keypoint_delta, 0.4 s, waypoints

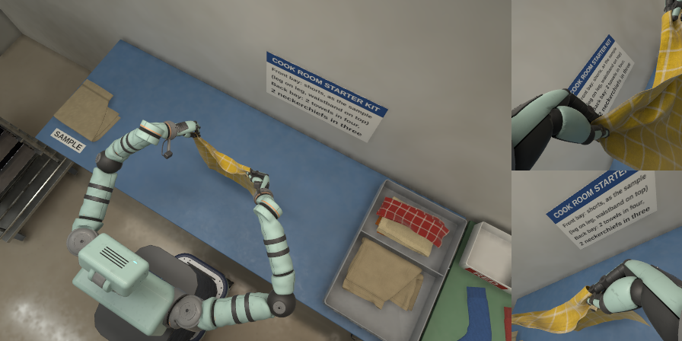R -53 1220 434, -75 36 56, 66 48 57, 0, tips 13 41 103, 19 44 106, 3 37 104. L -242 1217 585, 22 97 14, -82 26 -50, 0, tips 13 -36 105, 19 -41 105, 4 -34 103. Base. Camera 1707, -2 94 34, 100 2 0

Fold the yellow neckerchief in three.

R505512502492478499489486494t505529481i495474485m501491494 L500499499499501501498501501t505465478i495524485m501508495 B500500500
